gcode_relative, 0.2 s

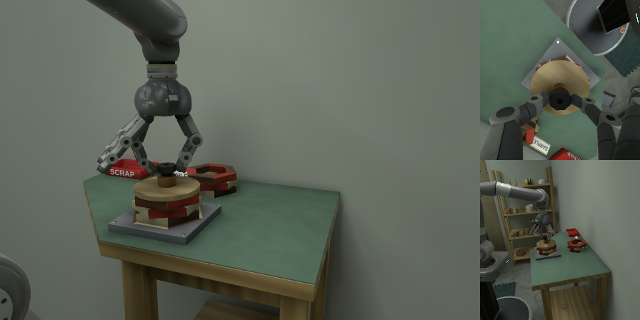R 475 140 131, 1 0 -100, -85 53 -1, 37, tips 0 -31 176, 30 124 158, 0 29 178, -30 124 157. Camera -17 -447 336, 76 60 -25, 62 -78 1

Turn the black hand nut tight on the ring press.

G91 G1 X-0.1 Y0.3 Z0.2 A0.2 B0.0 C-18.7 S21.9
M100 (thumb) 0.0 6.7 -1.4
M100 (index) 0.0 -0.9 -0.1
M100 (middle) 0.0 -7.5 -2.3
M100 (ring) 0.0 -1.3 0.9
